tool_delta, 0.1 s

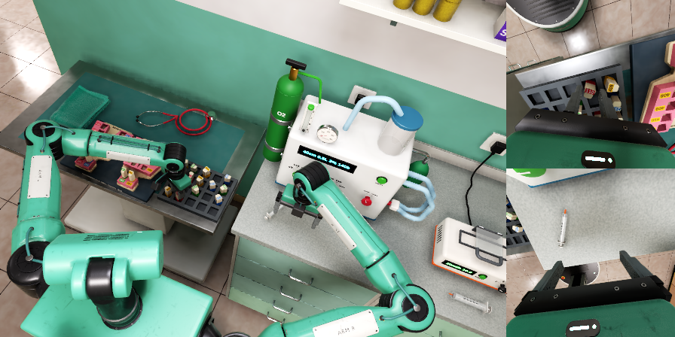R 236 992 542, 0 100 0, 93 0 -37, 110. L -145 1186 726, 0 100 -1, -69 0 73, 33. Camera 1248, 9 81 58, 99 -11 0

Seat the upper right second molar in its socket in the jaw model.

R500500500500500500500 L500500513
